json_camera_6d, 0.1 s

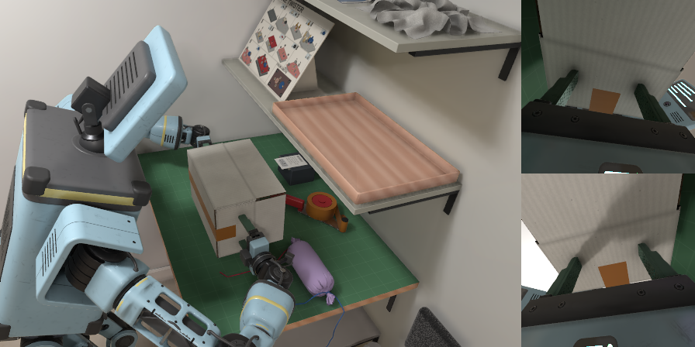R -51 169 1270, -44 -54 72, -2 80 60, 91. L -177 -22 1525, 28 58 -77, 2 -80 -60, 90. Base. Camera 1861, 7 -81 -58
{"right": {"position": [-0.051, 0.169, 1.270], "rotation": [0.899, -0.247, 0.361, -0.019, 0.802, 0.598], "gripper": 0.091}, "left": {"position": [-0.177, -0.022, 1.525], "rotation": [0.960, -0.151, 0.235, 0.020, -0.802, -0.597], "gripper": 0.090}, "base": [0.000, 0.000, 0.000]}

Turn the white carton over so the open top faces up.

{"right": {"position": [-0.055, 0.174, 1.275], "rotation": [0.878, -0.428, 0.215, 0.203, 0.739, 0.642], "gripper": 0.091}, "left": {"position": [-0.176, -0.015, 1.524], "rotation": [0.942, -0.324, 0.088, -0.195, -0.740, -0.644], "gripper": 0.090}, "base": [0.000, 0.000, 0.000]}
